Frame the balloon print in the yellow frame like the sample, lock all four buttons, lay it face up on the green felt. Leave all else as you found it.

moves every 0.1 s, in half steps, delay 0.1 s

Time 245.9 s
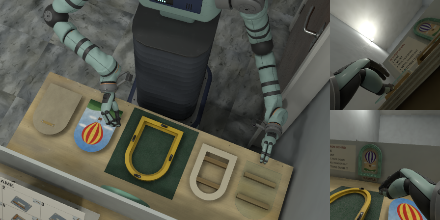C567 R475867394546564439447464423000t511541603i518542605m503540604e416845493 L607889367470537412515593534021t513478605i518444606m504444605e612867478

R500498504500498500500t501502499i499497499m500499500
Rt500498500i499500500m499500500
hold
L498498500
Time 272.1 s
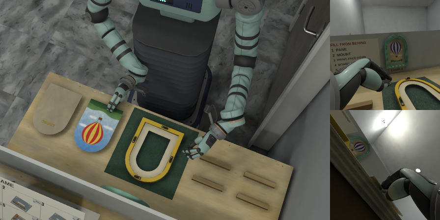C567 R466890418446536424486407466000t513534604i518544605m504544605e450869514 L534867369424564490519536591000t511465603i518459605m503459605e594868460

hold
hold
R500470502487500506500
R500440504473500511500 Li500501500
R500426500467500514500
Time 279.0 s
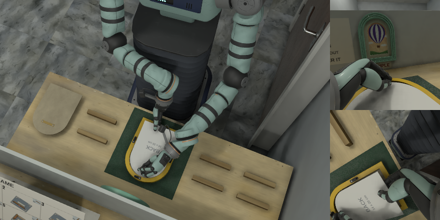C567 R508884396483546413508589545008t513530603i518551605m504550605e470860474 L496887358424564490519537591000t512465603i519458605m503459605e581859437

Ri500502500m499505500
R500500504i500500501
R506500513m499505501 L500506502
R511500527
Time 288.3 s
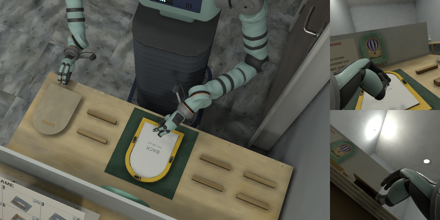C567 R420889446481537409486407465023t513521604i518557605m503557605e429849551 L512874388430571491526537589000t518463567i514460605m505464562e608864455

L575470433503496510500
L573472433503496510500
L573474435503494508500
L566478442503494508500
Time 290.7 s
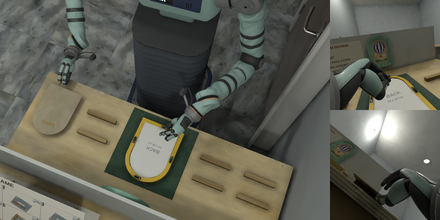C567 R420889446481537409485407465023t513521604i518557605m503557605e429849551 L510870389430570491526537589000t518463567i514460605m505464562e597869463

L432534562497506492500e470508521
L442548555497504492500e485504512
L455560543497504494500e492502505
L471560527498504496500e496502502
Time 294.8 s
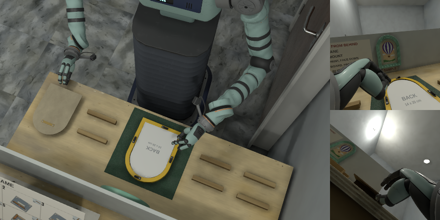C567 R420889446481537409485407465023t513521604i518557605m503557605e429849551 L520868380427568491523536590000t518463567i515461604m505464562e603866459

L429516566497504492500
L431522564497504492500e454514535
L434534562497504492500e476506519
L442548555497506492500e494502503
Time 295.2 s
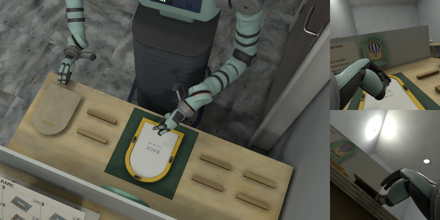C567 R420889446481537409485407465023t513521604i518557605m503557605e429849551 L504873394431572491527537589000t518463567i515461604m505464562e593870467

L455560543497506494500e503498492
L473560527497504494500e507496489
L489552513
L502530502500502498500
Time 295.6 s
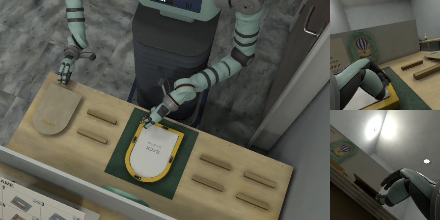C567 R420889446481537409485407465023t513521604i518557605m503557605e429849551 L495886402434575492532538587000t518463567i515461604m505464562e593870467

L512506497
L514498496
L513498494i500499500
hold
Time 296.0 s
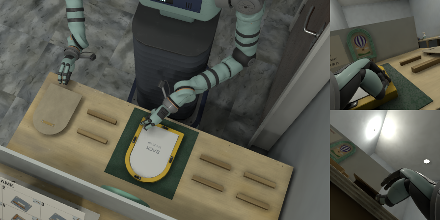C567 R420889446481537409485407465023t513521604i518557605m503557605e429849551 L497889402435575492533537587000t518463567i515461604m505464562e595870465

L508494497i500498501
L521466486500498504500
L537438468503496508500i500498501
L553436454503496508500
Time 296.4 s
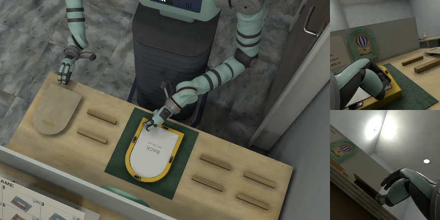C567 R420889446481537409485407465023t513521604i518557605m503557605e429849551 L500884399434574492531537587000t518463568i515460605m505464562e599868462

L566448442503496508500
L573458435503496510500
L573462433503494510500
L575468433503494510500
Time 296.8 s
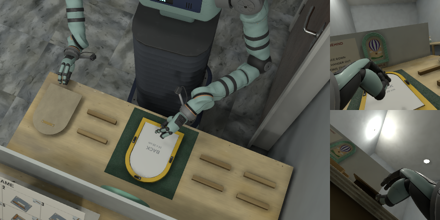C567 R420889446481537409486407465023t513521604i518557605m503557605e429849551 L515873386429570492526537589000t518463568i515460605m505464562e612861453

L575472433503496510500
L573476435503496508500
L566478442503496508500
L540486465
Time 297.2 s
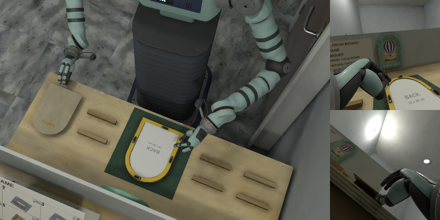C567 R420889446481537409486407465023t513521604i518557605m503557605e429849551 L530868371425565491521536591000t518463568i515460605m505464562e625849443

L513494490500498502500
hold
hold
hold
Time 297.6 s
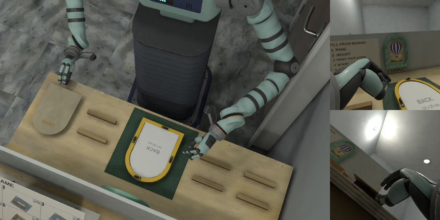C567 R420889446481537409486407465023t513521604i518557605m503557605e429849551 L534867368424564491519536591000t518463568i515460605m505464562e626848443

hold
L500498504
hold
hold
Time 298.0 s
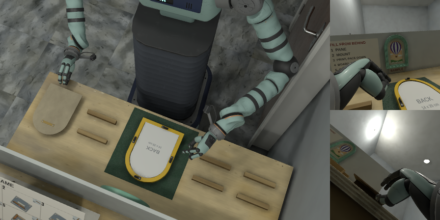C567 R420889446481537409486407465023t513521604i518557605m503557605e429849551 L534867368424564491519536591000t518463568i515460605m505464562e626848443

hold
L476500539500496496500
L454502576497492492500
L449502586497490490500e442572577
L449508584497490490500e440558575
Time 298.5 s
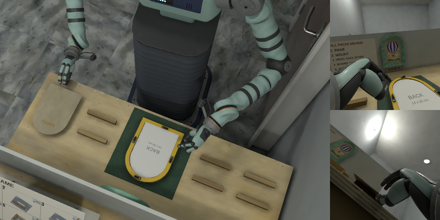C567 R420889446481537409486407465023t513521604i518557605m503557605e429849551 L527868379427567487517536592000t518463568i515460605m505464562e617860455

L451520580497492490500e435552582
L454530576497492490500e433542588
L459544569499490490500e439530587
L466554558499492492500
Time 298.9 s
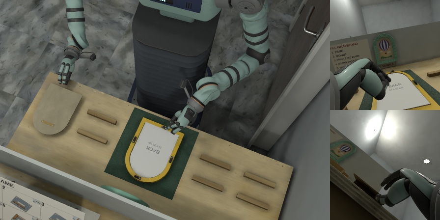C567 R420889446481537409485407465023t513521604i518557605m503557605e429849551 L517874396434572480513537592000t518463568i515460605m505464562e602870474

L476556541497494494500e470510554
L489550523497494494500e487504528
L495538511500496496500e497500508
L498528502500498496500
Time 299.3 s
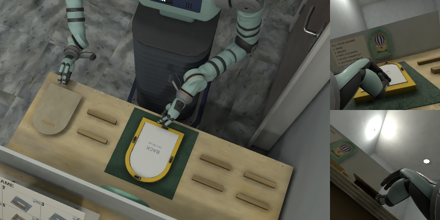C567 R420889446481537409485407465023t513521604i518557605m503557605e429849551 L512886403438575476510538592000t518463568i515460605m505464562e598871482

L500514498e501500492
L497502494e506500481
L497498490
L495498489
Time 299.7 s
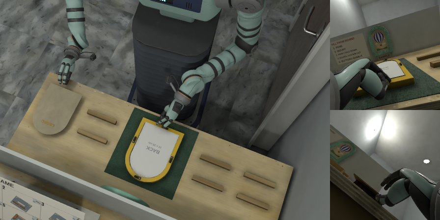C567 R420889446481537409485407465023t513521604i518557605m503557605e429849551 L511889403439576475510538592000t518463568i515460605m505464562e598871480

L495500491i499500500
L495498492
hold
hold
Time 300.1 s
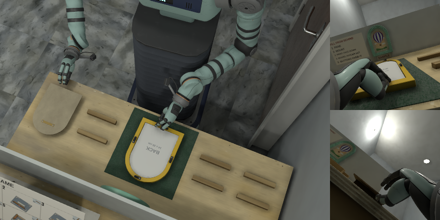C567 R420889446481537409485407465023t513521604i518557605m503557605e429849551 L510889401440576475510538592000t518463568i515461604m505464562e597871478

hold
Li499499500
L502498500
L504498500
Li499498501
hold
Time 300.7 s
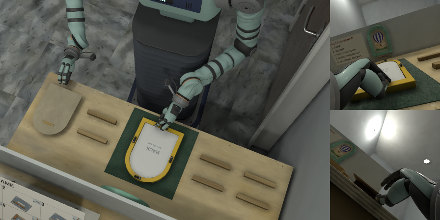C567 R420889446481537409485407465023t513521604i518557605m503557605e429849551 L510889401440576475510538592000t518463568i515462604m505464562e597871478

Li499497501
hold
L504492498
L510468485500504504500
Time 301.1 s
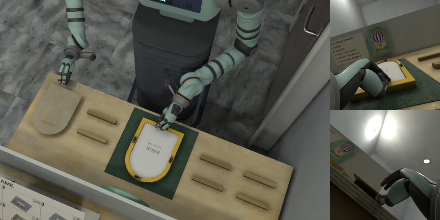C567 R420889446481537409485407465023t513521604i518557605m503557605e429849551 L510888401440576475510538592000t518463568i514459605m505464562e597871478

L521442471503508508500i500501500
L535440456503508510500
L544448443503508510500
L549456436503510510500
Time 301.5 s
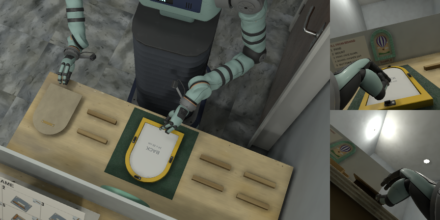C567 R420889446481537409486407465023t513521604i518557605m503557605e429849551 L517877391433572481513536592000t518463568i514460605m505464562e608867464

L548464440501510510500e566450426
L530476462e541466455
hold
hold
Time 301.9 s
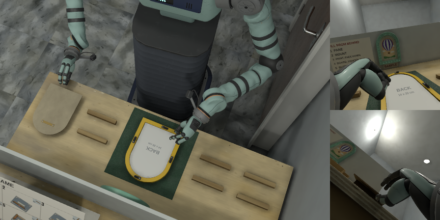C567 R420889446481537409486407465023t513521604i518557605m503557605e429849551 L523872383430569484515536592000t518463568i514460605m505464562e617860454

L500496502
hold
L502498502e478518523
Le455536545
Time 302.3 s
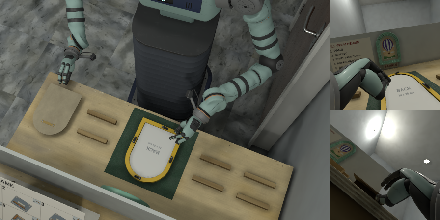C567 R420889446481537409486407465023t513521604i518557605m503557605e429849551 L523872383430569484515536592000t518463568i514460605m505464562e615861456

L500498502e443538551
Le435536552
Le425532553
Le419526551
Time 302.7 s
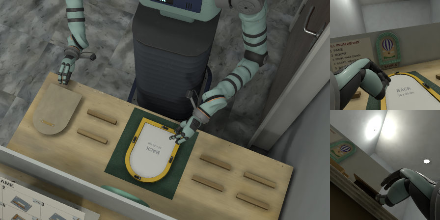C567 R420889446481537409485407465023t513521604i518557605m503557605e429849551 L523872383430569484515536592000t518463568i514460605m505464562e601869467

Le436516537
hold
hold
hold
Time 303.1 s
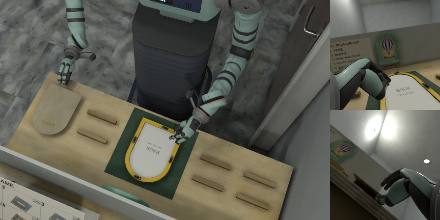C567 R420889446481537409485407465023t513521604i518557605m503557605e429849551 L523872383430569484515536592000t518463568i514460605m505464562e593871472

L525488471500504504500e549486454
L546476443503508508500e581470418
L553474432503508510500
L547478438503508510500
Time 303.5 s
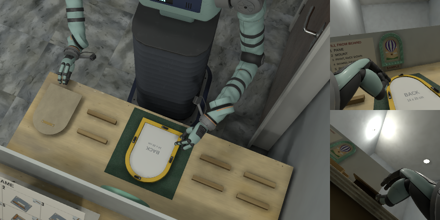C567 R420889446481537409486407465023t513521604i518557605m503557605e429849551 L530868373426566489518536592000t518463568i514460605m505464562e605866459

L528484465
L509490491
L500496502498500500500
hold
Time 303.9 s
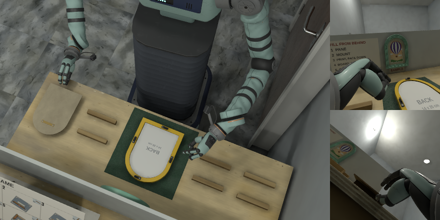C567 R420889446481537409486407465023t513521604i518557605m503557605e429849551 L534867368424564491519536591000t518463568i514460605m505464562e610863454

L502498502
hold
Lt500499506i499493502m500500503
Lt498507525i499478504m499496518
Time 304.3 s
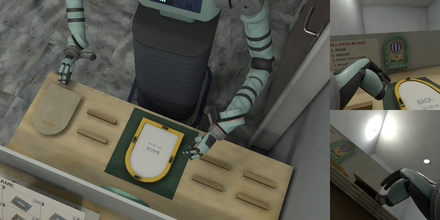C567 R420889446481537409486407465023t513521604i518557605m503557605e429849551 L534867368424564491519536591000t518463569i514458605m505464563e610863454

Lt496527536i500462502m499477537
Lt496543529i502465499m499456538
Lt497538513i503476497m500456523
Lt499525500i502488497
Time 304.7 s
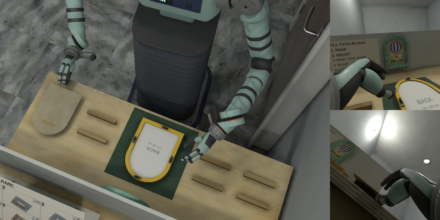C567 R420889446481537409486407465023t513521604i518557605m503557605e429849551 L534867368424564491519536591064t513499606i515419606m504427605e610863454

Lt499511498i503492498m500485500
Lm499491500
Li501497499
hold
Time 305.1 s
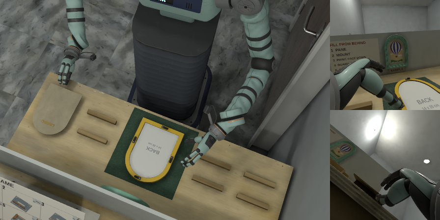C567 R420889446481537409486407465023t513521604i518557605m503557605e429849551 L534867368424564491519536591081t512510603i518411604m503411606e610863454

R500498496 Lt500497501i500503501m500504500
R494500485 Lt500496501i500505500
R491502473 Lt500496501i500504500
R488502467 Lt500494500i500502499m500504499
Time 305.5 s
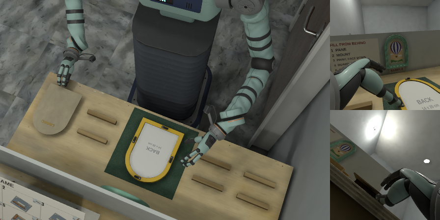C567 R419889443481537409486407465022t513523604i518557605m503557605e428851548 L534867368424564491519536591077t512506604i517419607m503414606e610863454

R489502471t499502501i500496500m500496500 Lt500495500i500498499m500504500
R492500481t499502501i500495500m500495500 Lt500495500i500497498m500504500
R497498490t499502501i500495500m500495500 Lt500495500i500495498m500505500
R500498496t500504500i500495500m500494500 Lt500495500i500492498m500505500
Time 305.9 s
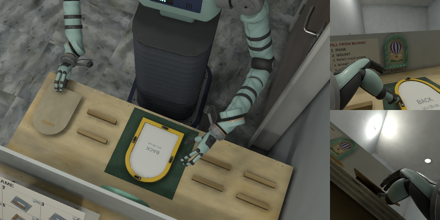C567 R417890438481537409486407465014t513526605i518553605m503552605e427852544 L534867368424564491519536591068t513500605i517421607m503420605e610863454

R500496498t500505500i500495500m500495500 Lt500495500m500505500
R500496500498500500500t500505500i500494500m500494500 Lt500495500m500505500
Rt500504500i500494500m500494500 Lt500495500m500505500
Rt500505500i500494500m500494500 Lt500495500m500505500
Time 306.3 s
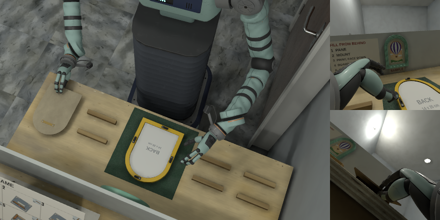C567 R416890438481537409486407466004t513530605i518547606m503546606e427852543 L534867368424564491519536591062t513494604i517413605m503426605e610863454

Rt501510497i499494497m501497498 Lt500496500m500505500
Rt503524489i498485492m501492495 Lt500496500m500505500
Rt505536478i498478486m501488492 Lt500496500m500505500
R502498502t505535477i497478486m501486491 Lt500496500m500505500
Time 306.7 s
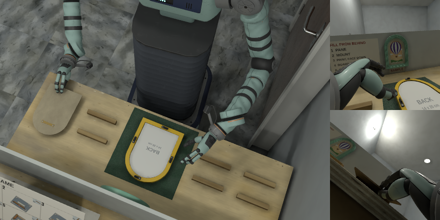C567 R416890437481536409486407466000t513533604i521543604m503546606e427852543 L534867368424564491519536591055t513490605i517413605m503432605e610863454

R504498502t505536477i495478487m501485491 Lt500496500m500505500
Rm501484491 Lm500505500
Rm501484491 Lt500497500m500505500
Ri498477486 Lt500497500m500505500
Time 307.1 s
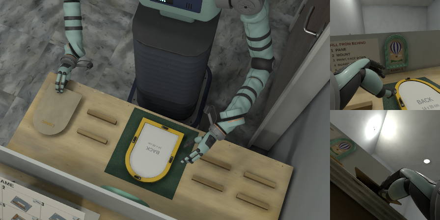C567 R417890437480536409486407467000t512534604i518543605m504546605e428853543 L534867368424564491519536591048t513486605i517413605m503438605e610863454

Lm500505500
Lt500497500m500505500
Lt500497500m500505500
Lt500497500m500505500
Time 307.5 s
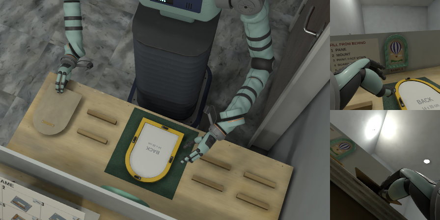C567 R417890437481536409486407467000t512534604i517543605m504546605e428853543 L534867368424564491519536591041t513483605i517413605m503444605e610863454

Lt500497500m500506500
R500496502 Lt500497500m500506500
R500472502491500505500 Lt500497500m500506500
R500444502475500511500 Lt500497500m500506500
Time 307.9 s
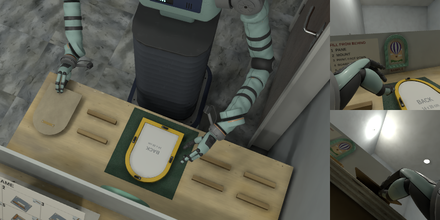C567 R417888437480532407488405470000t512534604i517543605m504544605e428853543 L534867368424564491519536591035t513479605i517413605m503451606e610863454

R500428500469500512500 Lt500496500m500506500
R504424498469500512500 Lm500505500
R527432487477500511500t507534478 Lt500497500
R555446474 Lt500497500
